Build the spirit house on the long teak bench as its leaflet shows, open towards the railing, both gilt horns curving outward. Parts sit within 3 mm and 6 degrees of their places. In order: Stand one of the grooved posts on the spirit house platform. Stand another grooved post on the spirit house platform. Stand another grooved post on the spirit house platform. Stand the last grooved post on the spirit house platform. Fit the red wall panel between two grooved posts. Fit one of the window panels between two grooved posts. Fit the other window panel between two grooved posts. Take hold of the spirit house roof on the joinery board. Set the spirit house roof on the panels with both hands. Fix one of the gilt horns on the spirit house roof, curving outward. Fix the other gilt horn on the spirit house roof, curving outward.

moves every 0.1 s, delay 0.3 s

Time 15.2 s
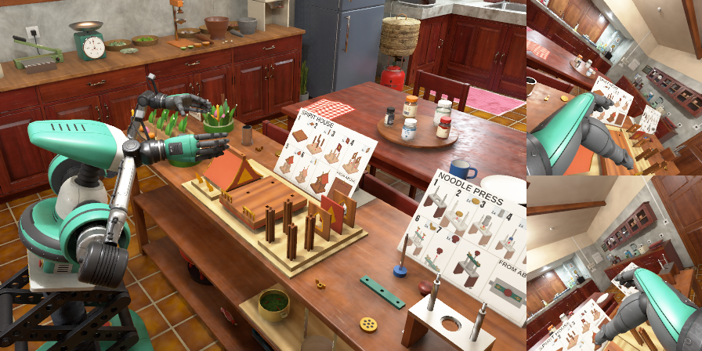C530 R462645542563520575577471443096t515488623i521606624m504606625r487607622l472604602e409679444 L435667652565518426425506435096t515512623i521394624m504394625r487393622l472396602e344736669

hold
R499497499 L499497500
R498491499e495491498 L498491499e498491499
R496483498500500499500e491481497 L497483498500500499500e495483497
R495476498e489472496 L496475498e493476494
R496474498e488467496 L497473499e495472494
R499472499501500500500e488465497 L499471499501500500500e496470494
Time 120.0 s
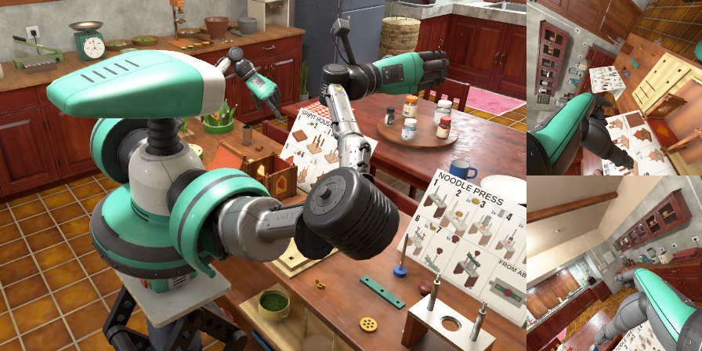C530 R578573486547521586587471460096t515488623i521606624m504606625r487607622l472604602e529588369 L503655614532591524437502577072t515512623i515395624m506456574r490460566l479461560e423646570

hold
hold
hold
hold
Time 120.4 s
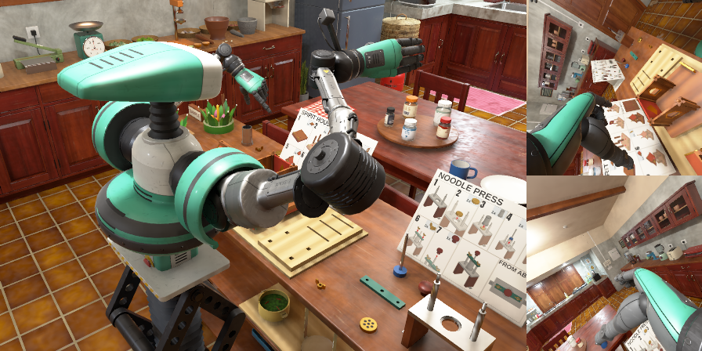C530 R575573505544521587588471463096t515488623i521606624m504606625r487607622l472604602e531587387 L495656629532592524434503575072t515512623i515395624m506456574r490460566l479461560e415646583

hold
L496507506499495500500t500490501i500505501
L494511506499489500500t500485501i500510501
L490517509499483500500t500485501i500512501
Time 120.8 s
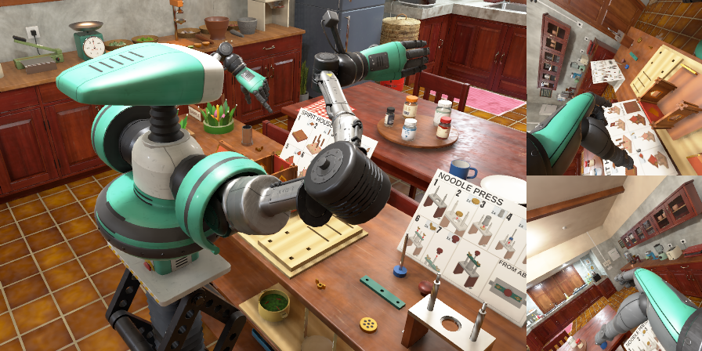C530 R575573503544521588588471463096t515488623i521606624m504606625r487607622l472604602e531587387 L495655628532591525434502575072t515512623i515395624m506456574r490460566l479461560e415646583

L487522513499478500500t500487500i500513500
L483529519498474501500t500487500i500513500
L482532522498472501500t500486500i500512500
L482533523498471501500t500487500i500513500
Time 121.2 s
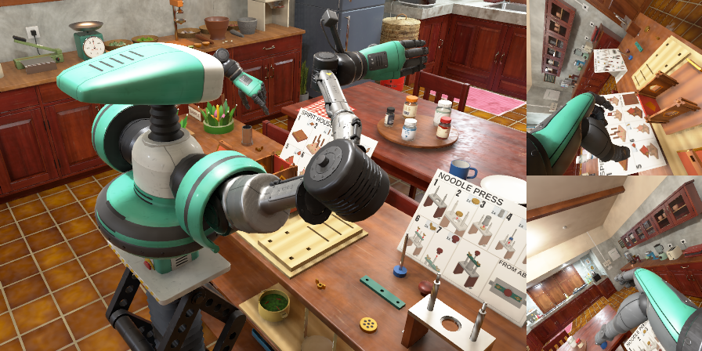C530 R576572502544521588588471463096t515488623i521606624m504606625r487607622l472604602e531587387 L492661632525592530419503558047t515495624i515409625m506456574r490460566l479461560e408651582

L483532522498471500500t500491500i500512500
L483532521498471500500t500499500i500504500m500500499l500500499
L482532521498471501500i500501500m500501500l500501500
L482532522498471501500t500501500i500501500
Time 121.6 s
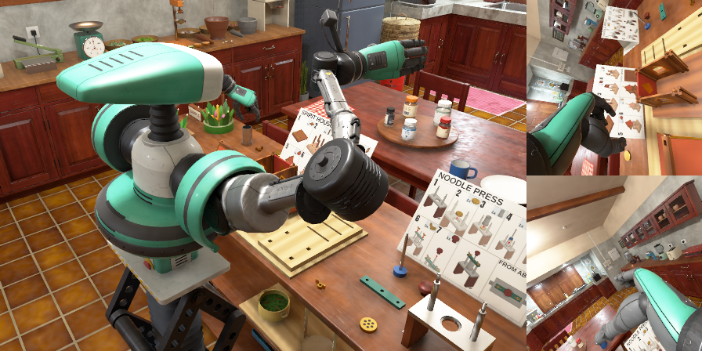C530 R575572503544521588588471463096t515488623i521606624m504606625r487607622l472604602e531587387 L485673640512593534404503526026t515480624i515424625m506456574r490460566l479461560e400654580

L483533523499471501500t500496499i500505499m500500499r500500499l501500500
L483533523499471501500t500498500i500502500m500499500r500500501
L483532523498471501500t500498500i500502500r499500500
L484529520498474501500t500494499i500505499m500500499r500500498l500500499
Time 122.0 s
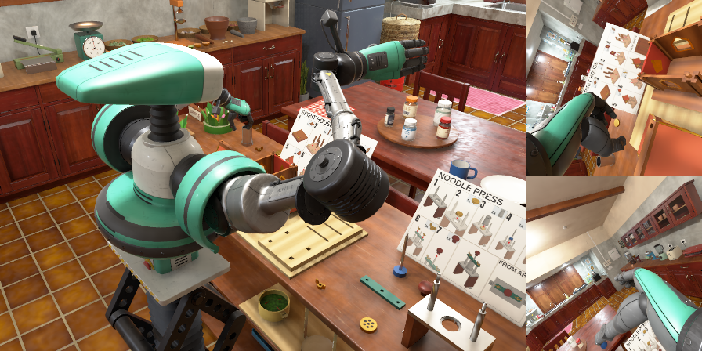C530 R575572502544521588588471463096t515488623i521606624m504606625r487607622l472604602e531587387 L477687649497594533401502486023t515480624i515427625m506457574r490460566l478461560e394657577

L487524517499478501500t500499500i500501500m500500501r500500499l499500500
L491518513500484501500t500495499i500504499m500500499r500500499l500500499
L494512508500489501500t500502501i500498501m500500501r500500501l500500501
L497506504500494500500
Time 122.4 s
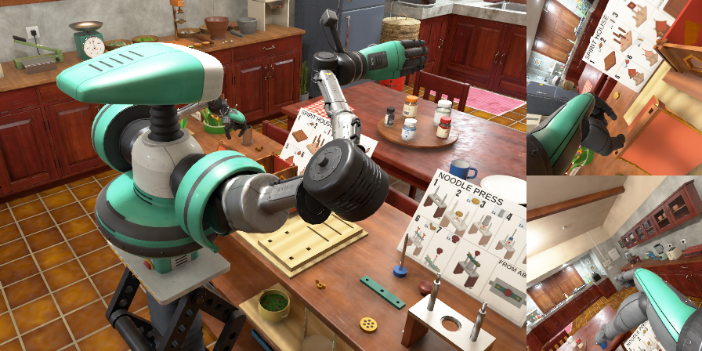C530 R575572502544521588588471463096t515488623i521606624m504606625r487607622l472604602e531587387 L469699657485595527414500450016t515475624i515432625m507456573r490460565l479461559e395660576

Lr500500501
Lt500501500
hold
hold
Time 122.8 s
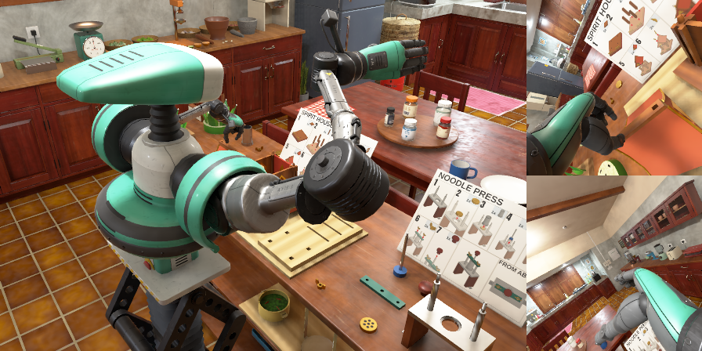C530 R575572502544521588588471463096t515488623i521606624m504606625r487607622l472604602e531587387 L467704660481595524421500438018t515476625i515430625m507456574r490460566l478461560e397662575

L499507497
L499514495
L499520496
L500520498
L499518500
L500513500
